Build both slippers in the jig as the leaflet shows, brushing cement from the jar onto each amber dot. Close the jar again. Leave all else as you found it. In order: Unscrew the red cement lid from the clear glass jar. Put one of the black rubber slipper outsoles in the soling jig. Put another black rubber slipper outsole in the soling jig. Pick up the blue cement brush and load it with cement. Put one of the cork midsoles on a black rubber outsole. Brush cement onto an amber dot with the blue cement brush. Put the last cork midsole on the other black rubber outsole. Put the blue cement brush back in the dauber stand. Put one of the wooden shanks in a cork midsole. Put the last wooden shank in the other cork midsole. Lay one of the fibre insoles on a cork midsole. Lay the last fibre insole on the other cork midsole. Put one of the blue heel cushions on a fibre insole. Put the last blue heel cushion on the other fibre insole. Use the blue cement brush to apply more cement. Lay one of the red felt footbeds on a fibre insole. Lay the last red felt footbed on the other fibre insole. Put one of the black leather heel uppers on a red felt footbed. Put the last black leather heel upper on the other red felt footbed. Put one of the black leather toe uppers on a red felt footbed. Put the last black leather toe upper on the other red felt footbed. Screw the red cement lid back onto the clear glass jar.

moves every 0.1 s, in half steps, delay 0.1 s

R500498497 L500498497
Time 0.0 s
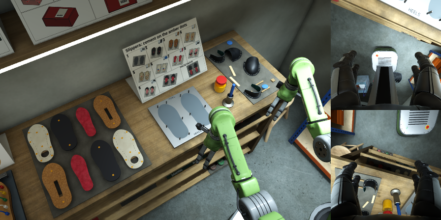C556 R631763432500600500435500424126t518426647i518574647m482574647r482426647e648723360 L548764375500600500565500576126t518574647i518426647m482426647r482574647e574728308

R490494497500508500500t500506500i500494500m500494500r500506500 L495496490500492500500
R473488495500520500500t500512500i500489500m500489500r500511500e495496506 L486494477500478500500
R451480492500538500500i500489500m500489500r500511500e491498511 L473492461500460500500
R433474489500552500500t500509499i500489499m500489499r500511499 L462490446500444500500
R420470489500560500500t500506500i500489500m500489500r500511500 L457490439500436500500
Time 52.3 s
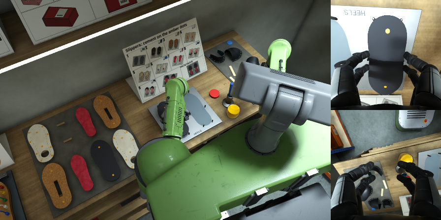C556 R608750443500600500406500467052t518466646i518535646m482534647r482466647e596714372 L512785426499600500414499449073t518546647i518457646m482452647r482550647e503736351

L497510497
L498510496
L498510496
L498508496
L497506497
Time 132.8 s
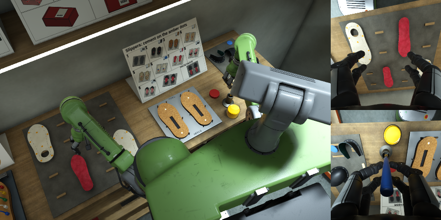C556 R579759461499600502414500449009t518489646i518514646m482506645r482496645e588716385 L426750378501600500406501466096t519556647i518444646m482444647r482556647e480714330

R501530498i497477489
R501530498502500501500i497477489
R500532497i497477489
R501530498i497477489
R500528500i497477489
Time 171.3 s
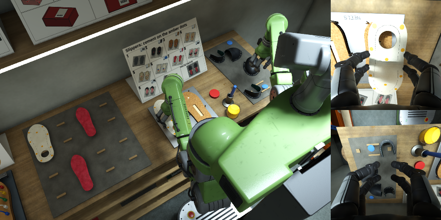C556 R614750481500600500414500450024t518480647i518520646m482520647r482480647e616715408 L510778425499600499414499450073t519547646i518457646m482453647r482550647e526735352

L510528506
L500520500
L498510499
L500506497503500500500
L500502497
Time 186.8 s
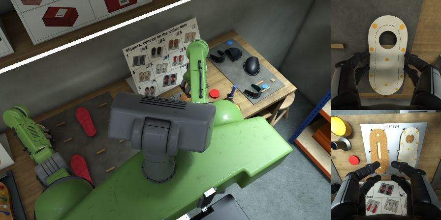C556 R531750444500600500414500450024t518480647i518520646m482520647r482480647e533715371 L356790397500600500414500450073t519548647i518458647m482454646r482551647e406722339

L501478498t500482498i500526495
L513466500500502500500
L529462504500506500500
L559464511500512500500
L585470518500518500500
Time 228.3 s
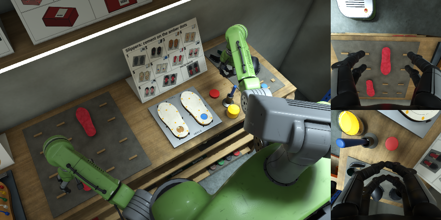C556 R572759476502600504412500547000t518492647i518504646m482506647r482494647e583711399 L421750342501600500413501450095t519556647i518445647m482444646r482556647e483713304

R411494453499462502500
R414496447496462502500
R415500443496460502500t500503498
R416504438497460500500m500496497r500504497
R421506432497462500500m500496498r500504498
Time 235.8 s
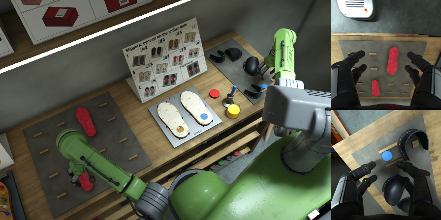C556 R632776488500600500401500487043t518470647i518529647m482530647r482470647e616712412 L428750346501600500413501450095t519556647i518445647m482444646r482556647e490714309

hold
hold
hold
hold
hold
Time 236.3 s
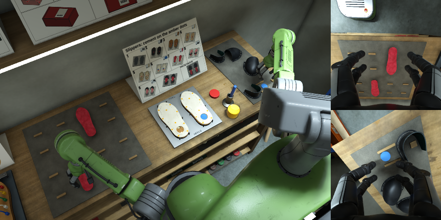C556 R633777489500600500401500487043t518470647i518529647m482530647r482470647e616712413 L429750347500600500413500450095t519556647i518445647m482444646r482556647e490714309

hold
R497502495
R501514496
R505524497
R508528497
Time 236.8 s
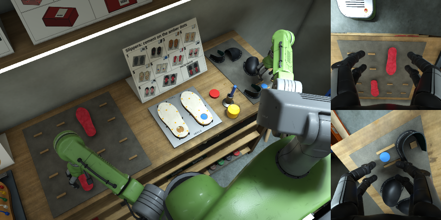C556 R632779488500600500401500487043t518470647i518529647m482530647r482470647e616712413 L428750346501600500413501450095t519556647i518445647m482444646r482556647e490714309

R505530497
R501532496
R500528497501500498500
R500524497
R500518497
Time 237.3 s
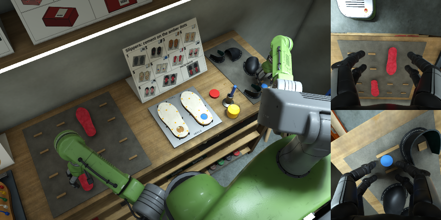C556 R633787488500600500401500487043t518470647i518529647m482530647r482470647e617714413 L428750346500600500413500450095t519556647i518445647m482444646r482556647e490714309

R498514496
R500506497
hold
hold
hold
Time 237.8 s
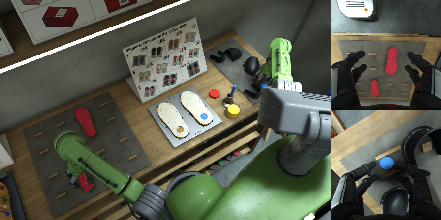C556 R633790488500600500401500487043t518470647i518529647m482530647r482470647e617714413 L428750346500600500413500450095t519556647i518445647m482444646r482556647e490714309

hold
hold
hold
R500498497
R500500497
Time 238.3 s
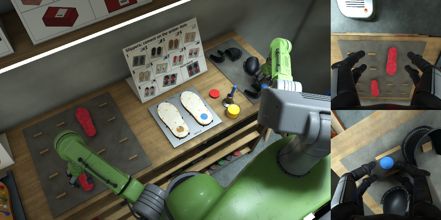C556 R633790488500600500401500487043t518470647i518529647m482530647r482470647e617714413 L428750346500600500413500450095t519556647i518445647m482444646r482556647e490714309

hold
R500500497
hold
R498500496
hold
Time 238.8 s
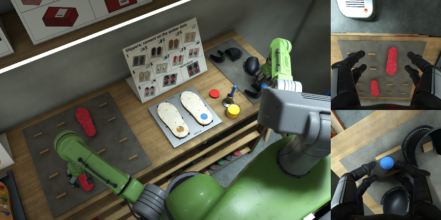C556 R633790488500600500401500487043t518470647i518529647m482530647r482470647e617714413 L428750346500600500413500450095t519556647i518445647m482444646r482556647e490714309

hold
R500500497i500501500
hold
hold
Rt500506500i500495500m500495500r500505500
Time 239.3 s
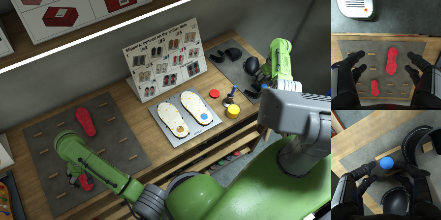C556 R633790488500600500401500487043t518470647i518529647m482529647r482470647e617714414 L428750346500600500413501450095t519556647i518445647m482444646r482556647e490714309

hold
Ri500495500m500495500r500505500
Rt500506500i500495500m500495500r500505500
Rt500506500i500495500m500495500r500505500
Ri500495500m500495500r500505500
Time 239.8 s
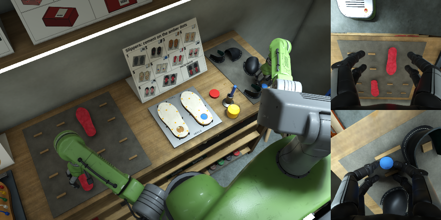C556 R633790488500600500401500487028t518479647i518523647m482524647r482477647e617714414 L428750346500600500413501450095t519556647i518445647m482444646r482556647e490714309

Rt500506500i500495500m500495500r500505500
Rt500501500i500498500m500495500r500505500
Ri500499500m500495500r500505500
Rm500495500r500505500
Rm500495500r500505500
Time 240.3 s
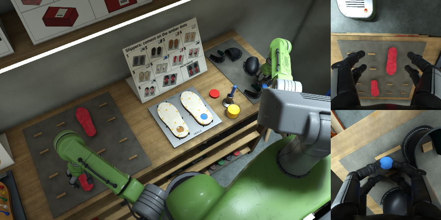C556 R633790488500600500401500487025t518481647i518522647m482517647r482484647e617714414 L428750346500600500413501450095t519556647i518445647m482444646r482556647e490714309

Rm500495500r500505500
Rm500494500r500505500
Rm500494500r500505500
Rm500493500r500505500
Rm500493499r500505500
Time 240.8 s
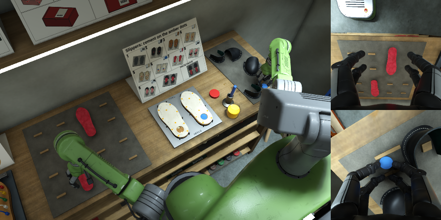C556 R633790488500600500401500487024t518481647i518522647m482513648r482491647e617714414 L428750346501600500413501450095t519556647i518445647m482444646r482556647e490714309

Rm500492499r500505500
Rt500503499i500496499m500495498r500503499
Rt500507498i500491498m500490496r500508496
Ri500490497m500489495r500508495
Rt500507498i500490497m500488495r500510495
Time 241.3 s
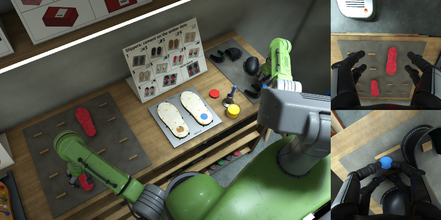C556 R633790488500600500401500487016t518486646i518518646m482508647r482494646e617714414 L428750346500600500413501450095t519556647i518445647m482444646r482556647e490714309

R501500493t500504499m500490496r500508497
R501498493t500505498i500491497m500489495r500509496
Rt500506498i500490497m500488495r500510496
R501496496t500507497i500489496m500487494r500512495
hold
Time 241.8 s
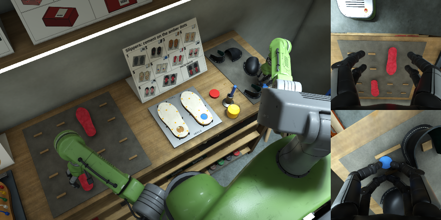C556 R633790488500600500401500487016t518485646i518517646m482507646r482495646e617714413 L428750347500600500413500450095t519556647i518445647m482444646r482556647e490714309

R500492494
R500488494
R501484496i500490496m500489495r500510495
R500480497t500505498i500492497m500491496r500507496
R500480497t500504499i500494498m500493497r500505498
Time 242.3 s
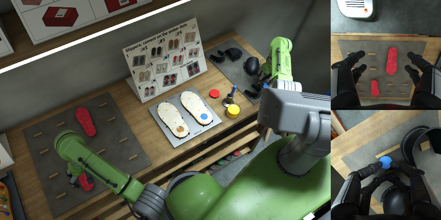C556 R634787488500600500401500487016t518485646i518517646m482507646r482496646e617714413 L428750347500600500413500450095t519556647i518445647m482444646r482556647e490714309

R497484497t500503499i500496499m500494498r500504498
R500488497
hold
R500496497
hold
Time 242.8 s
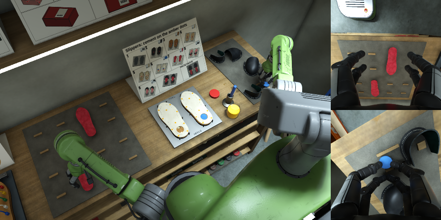C556 R633785488500600500401500487016t518485646i518518646m482507647r482495646e617714413 L428750347500600500413500450095t519556647i518445647m482444646r482556647e490714309

hold
hold
R500488497
R497478497
R493468496
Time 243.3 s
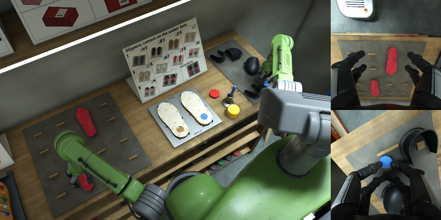C556 R633783488500600500401500487016t518485646i518518646m482507647r482495646e617713412 L428750347500600500413500450095t519556647i518445647m482444646r482556647e490714309

R482462493500498500500
R453462491500496500500
R418468485500494500500i500494498m500493497r500507497
R396476479500492500500t500504498i500493497m500491496r500508496
R393480474499490502500t500505498i500491497m500490496r500509496
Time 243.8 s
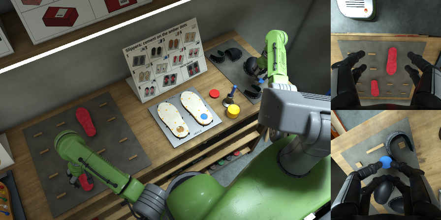C556 R618775486501600501401501483016t518485646i518517646m482507646r482495646e609716408 L428750346500600500413500450095t519556647i518445647m482444646r482556647e490714309

R394486472499490502500t500507497i500490496m500489494r500510495
R396488471499492502500t500508497i500489496m500488494r500512495
R397490467497492500500i500488496m500487494
R398490462497490500500r500512494e454512476
R399492458499490502500
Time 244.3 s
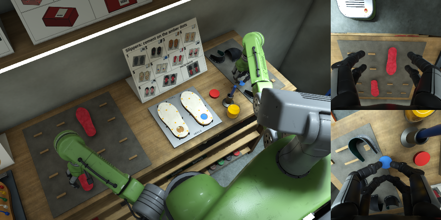C556 R594772479501600501403501476016t518485646i518517646m482506646r482495646e599718402 L428750346500600500413500450095t519556647i518445647m482444646r482556647e490714309

R399494455499492502500
R401494452499492502500
R402496448499490502500
R405496445499490502500
R408498442499490502500
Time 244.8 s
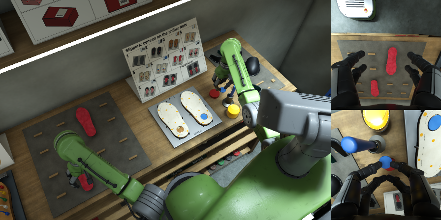C556 R565771465500600501406501467016t518485646i518517646m482507646r482496646e587721392 L428750346500600500413500450095t519556647i518445647m482444646r482556647e490714309

R410498439499492502500
R413500436499492502500
R416500433499490502500
R418502430497490500500e473508467
R421502427497492500500e475510468
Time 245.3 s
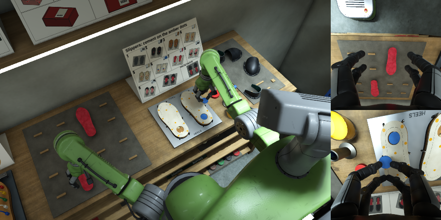C556 R542771448500600501409501459016t518485646i518517646m482507646r482496646e579723382 L428750346501600500413501450095t519556647i518445647m482444646r482556647e490714309

R422504425499492502500
R426504423499490502500
R429508420499490502500
R431512417500492500500
R439518421500492500500t500507497i500490496m500489495r500510495
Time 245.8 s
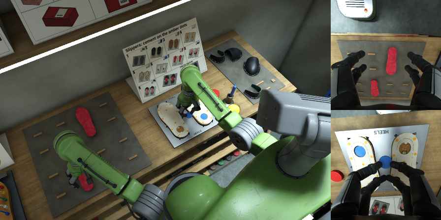C556 R522773427501600501412501452016t518485646i518517646m482507646r482496646e574725372 L428750346501600500413501450095t519556647i518445647m482444646r482556647e490714309

R456524441499494502500t500508497i500489496m500488494r500511495
R476530464t500507497i500490496m500489495r500510495
R492526485499498502500t500506498i500492497m500491496r500509496
R501518496t500503499i500496498m500495498r500504498
R503510500
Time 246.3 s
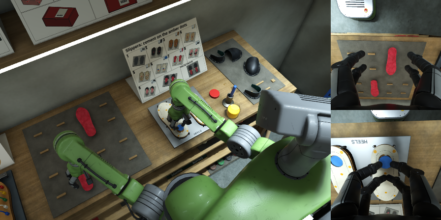C556 R515779418500600500414501449016t519485646i518517646m482507646r482495646e572728368 L428750346501600500413501450095t519556647i518445647m482444646r482556647e490714309

R503504500r500505498
Ri500496499
hold
hold
hold
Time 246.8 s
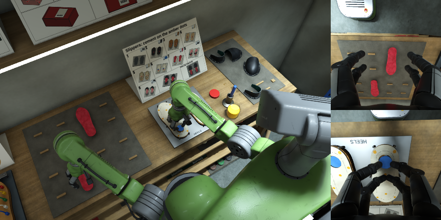C556 R515780418500600500414500449016t519485646i518517646m482507646r482495646e573728368 L428750346501600500413501450095t519556647i518445647m482444646r482556647e490714309

R503500500
R504500501
hold
R506498500
hold
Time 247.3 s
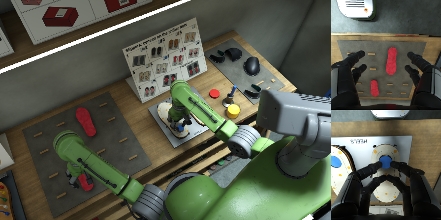C556 R515780419500600500414500449016t519485646i518517646m482507646r482495646e573728368 L428750346501600500413501450095t519556647i518445647m482444646r482556647e490714309

hold
R501500498
R501504498
R501508498
R503510500
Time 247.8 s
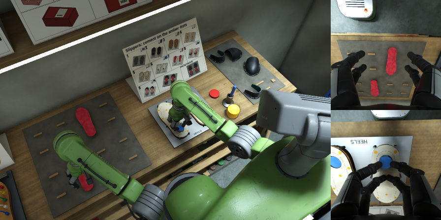C556 R516781419500600500414500449016t519485646i518517646m482507646r482495646e573728368 L428750346501600500413501450095t519556647i518445647m482444646r482556647e490714309

R503510500
R503508500
R501508498
R501508498
R501506498
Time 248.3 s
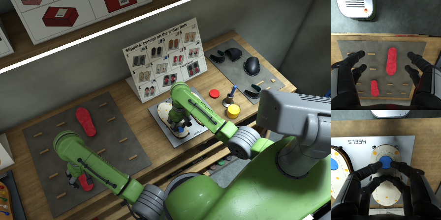C556 R515783419500600500414500449016t519485646i518517646m482507646r482495646e573729368 L428750346501600500413501450095t519556647i518445647m482444646r482556647e490714309

R503504500
R503504500
R503506500
R503508500t500504498i500494498m500493497r500507497
R503500500t500505498i500493497m500492496r500508496
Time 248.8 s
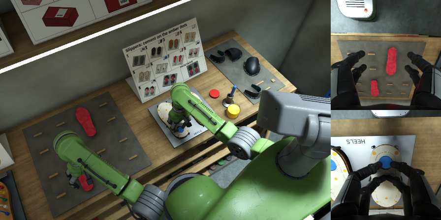C556 R515784419500600500414500449016t519485646i518517646m482507646r482495646e573730368 L428750346501600500413501450095t519556647i518445647m482444646r482556647e490714309

Ri500492497m500491496r500509496
hold
hold
hold
hold
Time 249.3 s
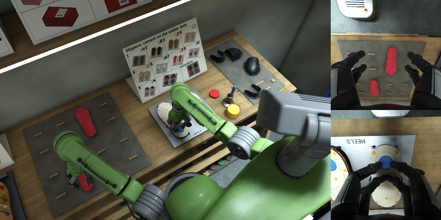C556 R515784419500600500414500449016t519485646i518517646m482507646r482495646e573730368 L428750346501600500413501450095t519556647i518445647m482444646r482556647e490714309

hold
Rt500502499i500496498m500498498r500502498
Rt500494500i500504500m500510500r500489500
Rt500488501i500510501m500520501r500479501
Rt500487501i500511501m500520501r500479501
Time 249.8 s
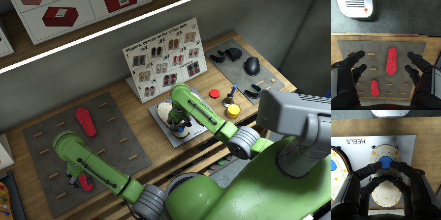C556 R515784419500600500414500449022t519481646i518519646m482514646r482487646e573730368 L428750346501600500413501450095t519556647i518445647m482444646r482556647e490714309

Rt500488501i500509501m500516501r500485501
Rt500492500i500507501m500507500
Rt500498500i500505500m500505500
R501500498t500502500i500505500r500498500
R501492498m500503500r500498500
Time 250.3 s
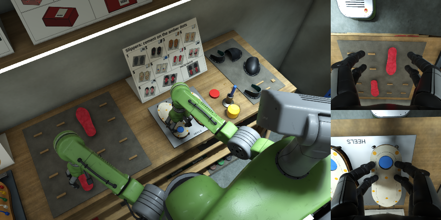C556 R515784419500600500414500449043t519470647i518529646m482528646r482473646e573730368 L428750346501600500413501450095t519556647i518445647m482444646r482556647e490714309

R503482500i500503501
R512464505i500499500m500500501
R524450512i500497500m500499500
R546440526m500498500
R565440540
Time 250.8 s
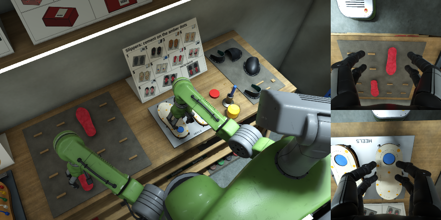C556 R520774422500600501414500449041t519472647i518529646m482529647r482472646e575726368 L428750346501600500413501450095t519556647i518445647m482444646r482556647e490714309

R576442547498502499500
R580446551r500501500
R582450552
R582452552
R583454550
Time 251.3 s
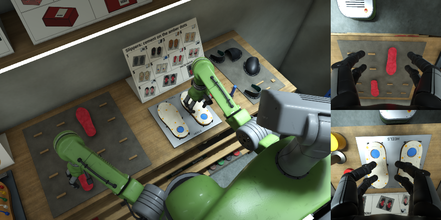C556 R540760435500600500413500450040t519472647i518528646m482528646r482472646e581719373 L428750346501600500413501450095t519556647i518445647m482444646r482556647e490714309

R583456550
R585458552500500500500
R585460552
R586464553
R586466553
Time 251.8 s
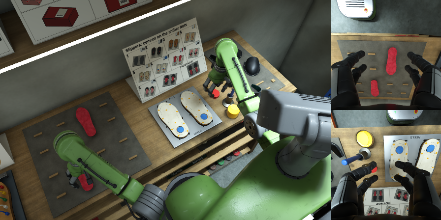C556 R560751448499600499414499450040t519472647i518528646m482528646r482472646e586713379 L428750346501600500413501450095t519556647i518445647m482444646r482556647e490714309

R586474553
R583482550
R559500535e518492526
R530518518e509504511
R510522503e503510500
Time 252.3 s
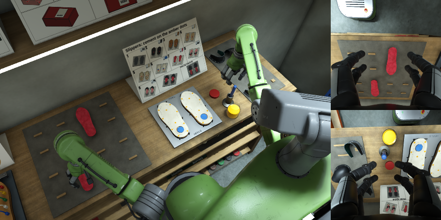C556 R580748461499600499414499450040t519472647i518528646m482528646r482472646e593708388 L428750347500600500413501450095t519556647i518445647m482444646r482556647e490714309

R501518498e500508497
R500510497
R500506497
hold
hold
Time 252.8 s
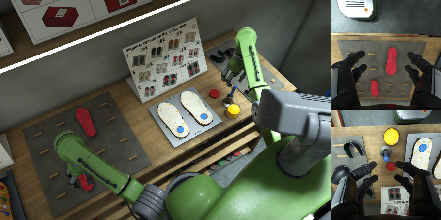C556 R580751461500600500413500450040t519472647i518528646m482528646r482472646e593709388 L428750346501600500413501450095t519556647i518445647m482444646r482556647e490714309

hold
hold
hold
R498498496
hold
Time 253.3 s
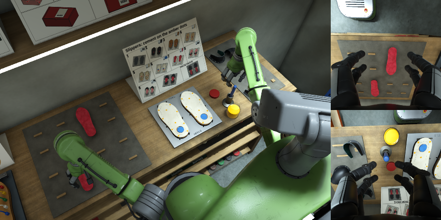C556 R579751461500600500413500450040t519472647i518528646m482528646r482472646e593709388 L428750346501600500413501450095t519556647i518445647m482444646r482556647e490714309

hold
hold
R503510497
R502524494503500503500
R503538490507500504500
